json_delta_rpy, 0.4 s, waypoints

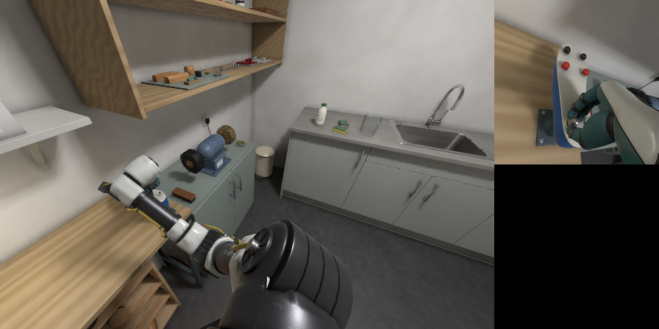R 558 -371 1025, 1 1 -100, 87 -50 1, 9, tips 14 34 124, 23 57 126, 6 60 125, -10 41 58, -21 41 53. Base. Camera 29 -85 1535, 31 -74 -60, -92 -39 1

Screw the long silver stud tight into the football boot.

{"arm": {"position": {"x": -1.1, "y": -0.5, "z": 0.2}, "rotation": {"roll": -0.5, "pitch": 0.6, "yaw": -49.2}, "grip": 0.00, "thumb": {"thumb_x": 1.9, "thumb_y": 12.3, "thumb_z": -3.9}, "index": {"index_x": -1.6, "index_y": -7.1, "index_z": -2.4}, "middle": {"middle_x": -0.1, "middle_y": -7.5, "middle_z": -3.5}, "ring": {"ring_x": -0.1, "ring_y": 0.3, "ring_z": -0.6}, "little": {"little_x": 0.0, "little_y": 1.0, "little_z": -2.0}}, "base": {"forward": -0.3, "left": -0.2, "turn_left": -0.1}}
